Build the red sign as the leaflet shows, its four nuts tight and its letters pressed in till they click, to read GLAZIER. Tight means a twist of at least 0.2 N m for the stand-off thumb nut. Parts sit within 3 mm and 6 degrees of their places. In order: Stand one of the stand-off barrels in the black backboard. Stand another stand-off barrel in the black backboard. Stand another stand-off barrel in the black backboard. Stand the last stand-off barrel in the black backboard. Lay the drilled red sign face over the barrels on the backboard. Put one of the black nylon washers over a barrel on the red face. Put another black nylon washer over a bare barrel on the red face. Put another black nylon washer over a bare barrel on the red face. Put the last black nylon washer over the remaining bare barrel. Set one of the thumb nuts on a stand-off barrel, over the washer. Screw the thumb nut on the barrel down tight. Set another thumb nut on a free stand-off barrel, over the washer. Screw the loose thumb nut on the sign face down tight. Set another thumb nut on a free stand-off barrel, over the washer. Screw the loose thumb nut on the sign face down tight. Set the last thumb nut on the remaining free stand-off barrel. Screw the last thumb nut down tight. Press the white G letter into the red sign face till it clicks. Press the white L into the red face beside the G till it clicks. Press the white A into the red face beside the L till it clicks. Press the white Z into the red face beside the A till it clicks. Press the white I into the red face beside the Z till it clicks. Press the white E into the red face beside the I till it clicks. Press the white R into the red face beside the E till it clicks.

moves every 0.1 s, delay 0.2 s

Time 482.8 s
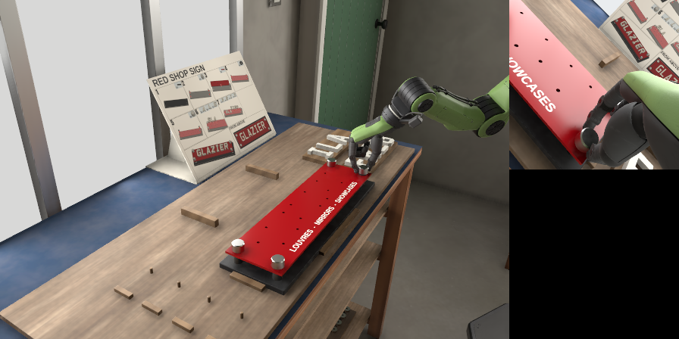C527 R571629505500600500403500525006t508531625i521560626m506545569r490542562e657604532

Rt505499500i497502500
Rt504496500i499505500
Rt503495500i500506500
Rt500497500i502505500
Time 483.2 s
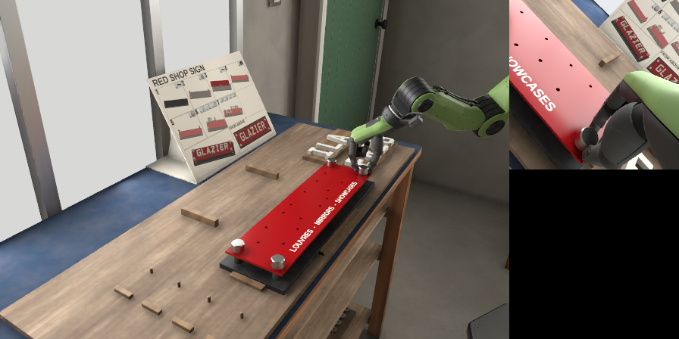C527 R571629505501600500403501525008t511529625i516560626m506545569r490542562e657604532

Rt493500499i507501500
Rt488504500i512497500
Rt487507500i512493500
Rt493508500i507493500
